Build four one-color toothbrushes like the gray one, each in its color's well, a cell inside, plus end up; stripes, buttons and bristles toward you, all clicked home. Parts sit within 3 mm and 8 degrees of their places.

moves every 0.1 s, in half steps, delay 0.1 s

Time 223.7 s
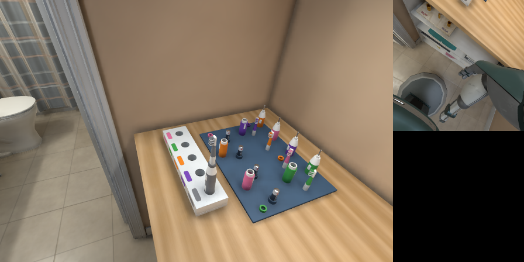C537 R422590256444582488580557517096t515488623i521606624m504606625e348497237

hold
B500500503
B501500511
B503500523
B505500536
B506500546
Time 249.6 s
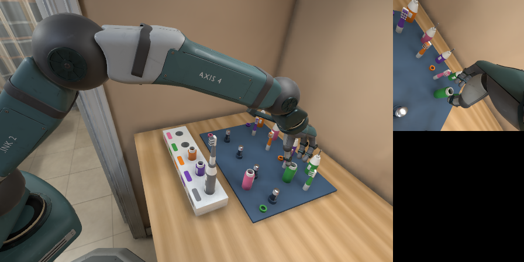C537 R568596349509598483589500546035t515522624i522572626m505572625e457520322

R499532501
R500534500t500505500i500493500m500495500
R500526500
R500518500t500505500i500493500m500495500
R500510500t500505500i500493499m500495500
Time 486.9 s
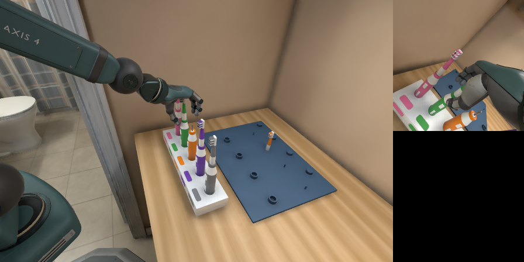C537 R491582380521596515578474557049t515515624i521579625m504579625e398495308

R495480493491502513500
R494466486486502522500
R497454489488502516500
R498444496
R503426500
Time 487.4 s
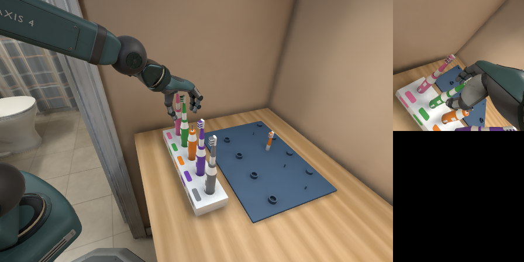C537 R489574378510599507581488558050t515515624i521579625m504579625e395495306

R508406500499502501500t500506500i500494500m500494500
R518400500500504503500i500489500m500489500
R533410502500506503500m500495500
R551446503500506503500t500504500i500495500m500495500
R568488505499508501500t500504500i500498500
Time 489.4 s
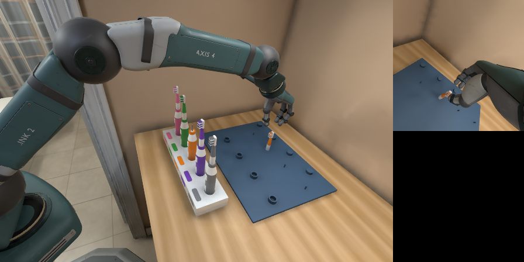C537 R563590383498600503594501535028t515525624i521568625m504569625e458525334

hold
R500500500
hold
R500502500
R500516500
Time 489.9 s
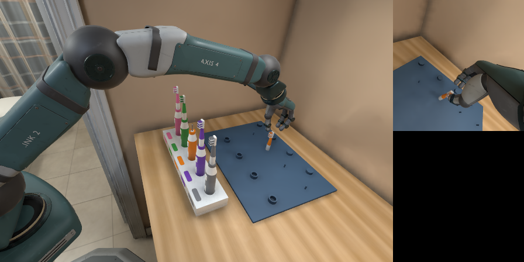C537 R563593383499600503594500535028t515525624i521568625m504569625e458525334

R500532500
R499546499
R499556499
R499558499
R501550499t500504500i500496500m500495500
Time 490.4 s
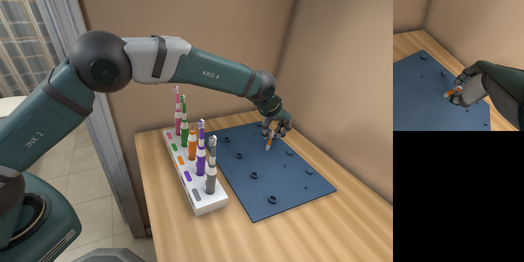C537 R563605383499600503594500535028t515525624i521568625m504569625e460528334

R500538500
R500526500i500496500
R500514500i500499500m501500500
Rt500504499i500498499m500499499
Rt499500500i500499500m500499500
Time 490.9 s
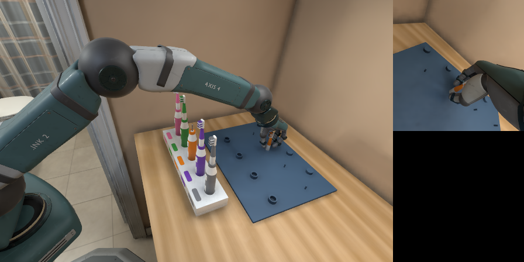C537 R563611383499600503594500535018t515531624i521563625m504564625e461530335

Rt500502500i500498500m500498500
Rt500502501i500498501m500496501
Ri500497500m500496500
Rt500503500i500496500m500495500
Rt500505500i500495500m500495500
Rm500495500
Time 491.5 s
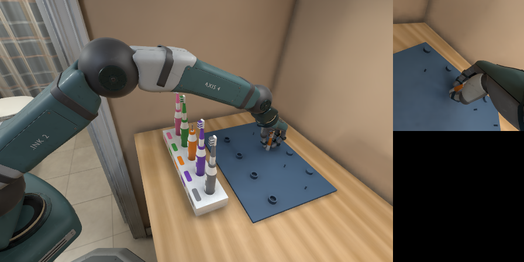C537 R563611383499600503594500535011t515533624i521560625m504558625e461530335

Rt500504500i500495500m500495500
Rt500499500i500501500m500495500
Rt500504499i500498499m500499499
Rt501507498i500496499
Rt500506498i500496499m500501499
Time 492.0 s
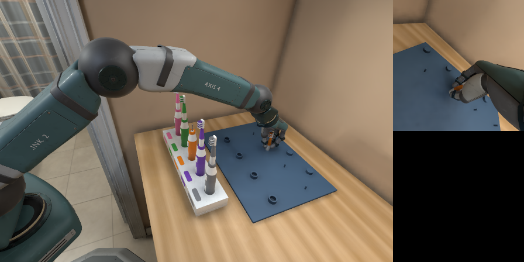C537 R563611383499600503594500535006t515535625i521558625m504554626e461530335

Rm500499500
R500500500501502501500t500504499
R500500500504506501500t501504499m500498499
R500500497504508501500
hold
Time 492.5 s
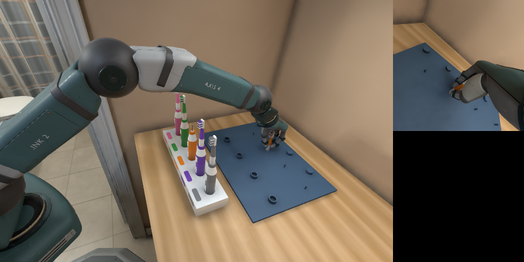C537 R563611383498600505595500532005t515536624i522557626m504555625e461529335

R500500500501502501500
hold
hold
R500500500504506501500
R501500499509512502500t501505499i499496499
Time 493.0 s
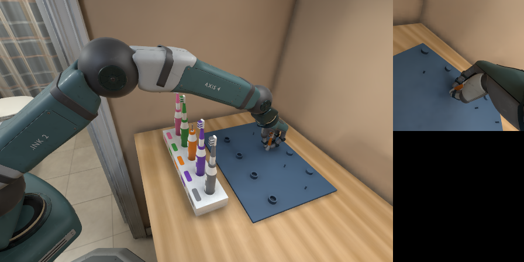C537 R563611383498600507595500530005t515536624i522557626m504555625e461529335

R500500497511516502500
R500498497511516502500
R500484497
R497468497
R481452494
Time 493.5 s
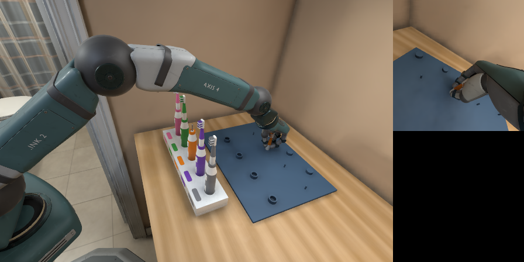C537 R563610383497599515598500520005t515536624i521557626m504555625e461528334

R461444490t501506498
R437444484
R418448478500498500500
R411452477
R409454476
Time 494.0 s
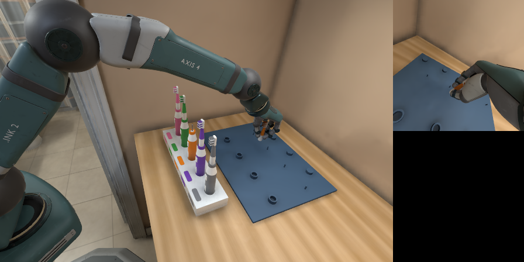C537 R548595378498599515598499520005t515537624i521557626m504555625e444511328

R409456476499498501500
R408454477499496501500
R408454477
R408456477
R408456477499498501500
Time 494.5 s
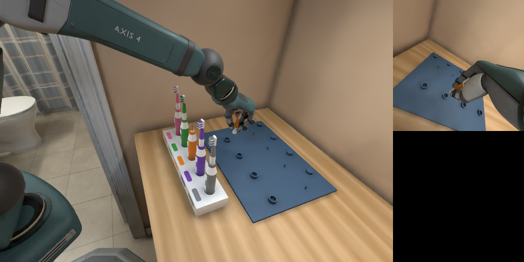C537 R524583371497599515598499522004t515537624i521557626m504555625e420499318

R408454477499496501500
R411456477499496501500
R415458478499496501500t501505499i500495498
R432466483
R453476490
